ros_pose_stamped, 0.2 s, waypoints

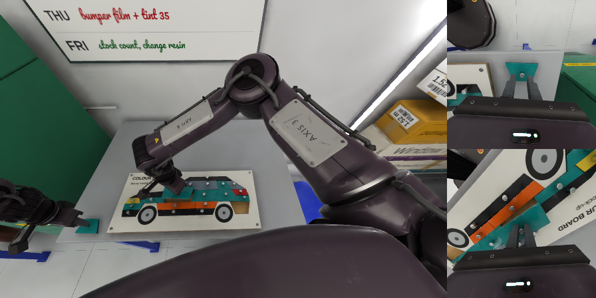R 407 97 59, 0 -1 -100, 74 67 0, 11. L 388 448 42, 0 -1 -100, 36 93 -1, 24. Base. Camera 127 -15 646, 58 -17 -79, -28 -96 0
right_pose: {position: {x: 0.4068, y: 0.0971, z: 0.0588}, orientation: {x: 0.408, y: 0.913, z: -0.002, w: 0.001}}
right_gripper: {position: 0.0109}
left_pose: {position: {x: 0.3884, y: 0.4479, z: 0.0424}, orientation: {x: 0.182, y: 0.983, z: -0.005, w: 0.000}}
left_gripper: {position: 0.0236}
base: {forward: 0.0000, left: 0.0000, turn_left: 0.000}

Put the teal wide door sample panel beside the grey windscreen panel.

right_pose: {position: {x: 0.4057, y: 0.0999, z: 0.0559}, orientation: {x: 0.384, y: 0.924, z: -0.003, w: 0.001}}
right_gripper: {position: 0.0000}
left_pose: {position: {x: 0.3886, y: 0.4506, z: 0.0384}, orientation: {x: 0.155, y: 0.988, z: -0.002, w: 0.000}}
base: {forward: -0.0001, left: 0.0000, turn_left: 0.000}
